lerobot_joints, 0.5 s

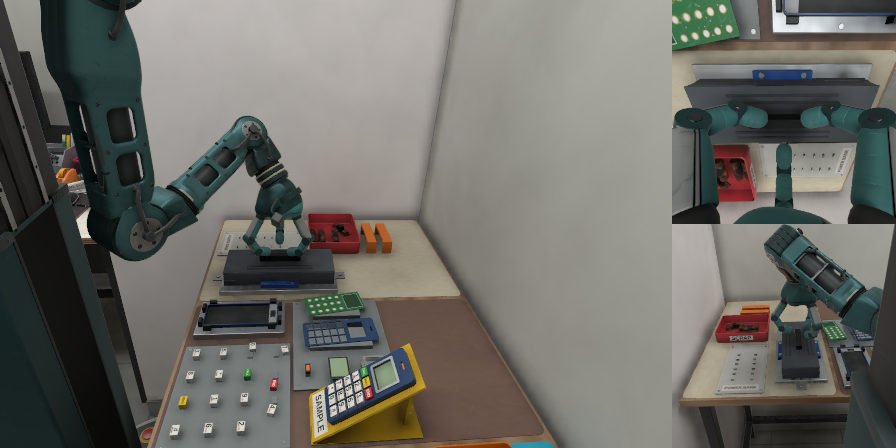R joints -47 -9 126 -41 -105 -116, 296 127 59, -1 -1 -100, -83 55 0, 42, tips 0 -28 137, 25 14 136, -27 16 137. Torso joints 742. Base. Camera 280 -575 496, 17 87 -46, 99 -16 5
{"j1.pos": -46.5, "j2.pos": -8.8, "j3.pos": 125.9, "j4.pos": -40.8, "j5.pos": -105.0, "j6.pos": -115.6, "grip.pos": 28, "thumb_x.pos": 0.0, "thumb_y.pos": -28.1, "thumb_z.pos": 136.8, "index_x.pos": 24.7, "index_y.pos": 14.3, "index_z.pos": 136.4, "middle_x.pos": -27.0, "middle_y.pos": 15.6, "middle_z.pos": 136.7, "t1.pos": 742.5, "forward.pos": 0.0, "left.pos": 0.0, "turn_left.pos": 0.0}

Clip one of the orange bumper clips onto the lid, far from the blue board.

{"j1.pos": -46.2, "j2.pos": -3.3, "j3.pos": 124.0, "j4.pos": -42.6, "j5.pos": -103.7, "j6.pos": -121.6, "grip.pos": 56, "thumb_x.pos": 0.0, "thumb_y.pos": -51.6, "thumb_z.pos": 152.2, "index_x.pos": 43.6, "index_y.pos": 25.2, "index_z.pos": 151.7, "middle_x.pos": -47.6, "middle_y.pos": 27.8, "middle_z.pos": 153.0, "t1.pos": 742.5, "forward.pos": 0.1, "left.pos": 0.0, "turn_left.pos": 0.0}
